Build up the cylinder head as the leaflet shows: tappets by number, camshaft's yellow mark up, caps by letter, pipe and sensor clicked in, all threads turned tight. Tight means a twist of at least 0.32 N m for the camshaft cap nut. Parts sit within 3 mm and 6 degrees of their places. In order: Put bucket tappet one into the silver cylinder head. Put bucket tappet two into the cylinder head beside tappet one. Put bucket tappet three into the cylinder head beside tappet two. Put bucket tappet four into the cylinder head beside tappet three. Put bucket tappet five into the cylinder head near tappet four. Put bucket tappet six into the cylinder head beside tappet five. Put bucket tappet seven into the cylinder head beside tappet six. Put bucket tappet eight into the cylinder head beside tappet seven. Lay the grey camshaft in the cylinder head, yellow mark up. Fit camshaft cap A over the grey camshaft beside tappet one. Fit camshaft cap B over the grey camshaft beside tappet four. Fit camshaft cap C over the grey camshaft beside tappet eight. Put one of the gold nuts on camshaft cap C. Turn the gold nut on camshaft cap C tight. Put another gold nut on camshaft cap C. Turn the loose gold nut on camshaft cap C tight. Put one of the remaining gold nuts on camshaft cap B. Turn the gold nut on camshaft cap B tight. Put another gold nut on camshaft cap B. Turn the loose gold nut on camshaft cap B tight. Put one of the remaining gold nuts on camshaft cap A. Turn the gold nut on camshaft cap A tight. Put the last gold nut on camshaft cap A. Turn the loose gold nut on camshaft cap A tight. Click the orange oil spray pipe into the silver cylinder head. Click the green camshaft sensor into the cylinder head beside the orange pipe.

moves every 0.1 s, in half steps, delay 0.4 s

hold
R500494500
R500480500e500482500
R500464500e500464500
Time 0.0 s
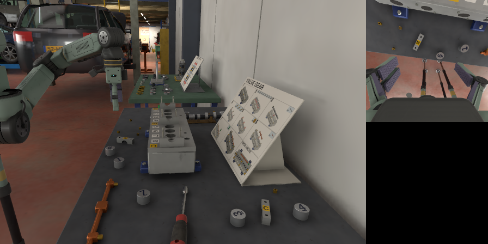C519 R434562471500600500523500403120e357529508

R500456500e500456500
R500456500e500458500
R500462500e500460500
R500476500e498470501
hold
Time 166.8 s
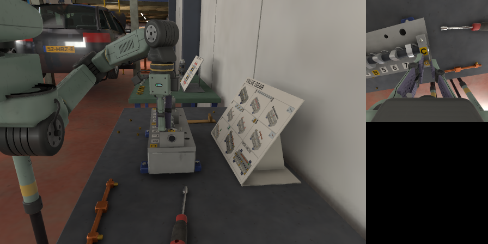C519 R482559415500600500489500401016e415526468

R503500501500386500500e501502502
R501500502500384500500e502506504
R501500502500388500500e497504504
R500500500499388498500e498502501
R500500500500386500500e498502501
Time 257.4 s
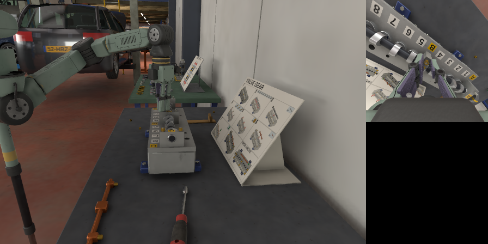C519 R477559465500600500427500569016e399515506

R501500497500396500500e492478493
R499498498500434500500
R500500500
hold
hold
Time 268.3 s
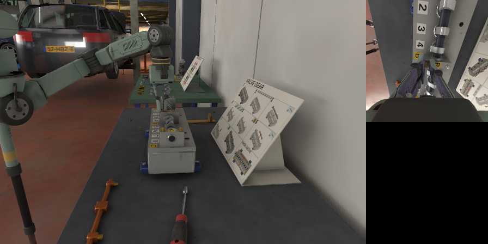C519 R478559467500600500600500509009e402524509

R501500493500614500500
R501500493500614500500
R499500494500606500500e511518499
R500500496500568500500
R499500498500528500500
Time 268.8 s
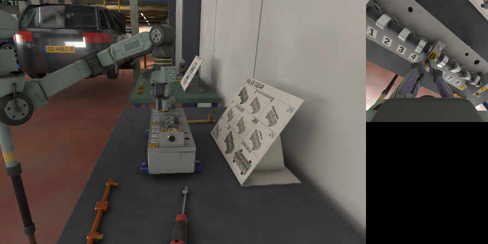C519 R479559466500600500554500416009e404525508

hold
hold
R500500500500504500510
hold
R500500500
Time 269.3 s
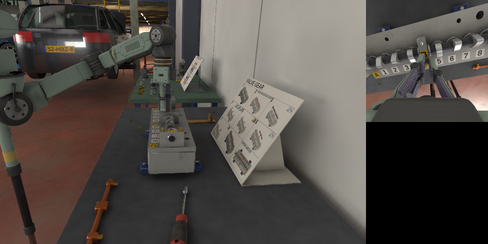C519 R479559465500600500486500401009e405527508

hold
hold
hold
R496476509500492500500
R485458524500482500500
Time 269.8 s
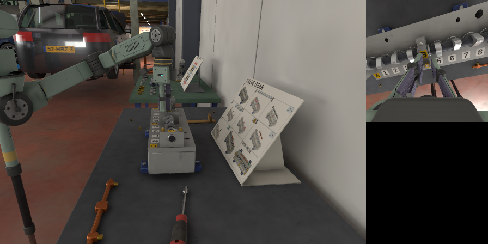C519 R479559465500600500484500401019e405528508

R465470554500460500500
R450492585500438500500e426486539
R444506599498430501500e402468538
R439512604498424501500e398472533
R441516603500424500500e408492530
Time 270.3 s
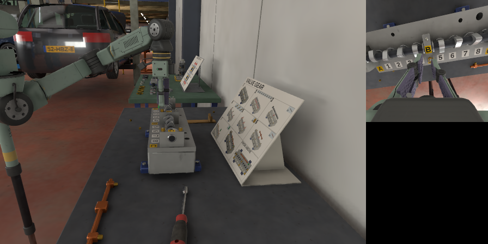C519 R477554469500600500494500400019e404525508

R442522600500426500500e416502526
R444536599501428502500e419508522
R448550590500436500500e429516519
R454570580500442500500
R461588568500452500500
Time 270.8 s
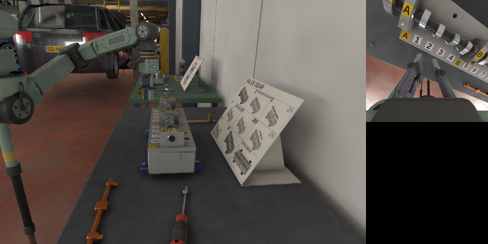C519 R461557496501600500560500420019e379520518

R472600546501466502500
R482604530501478502500
R493584513500490500500
R497560504500496500500
R498528501
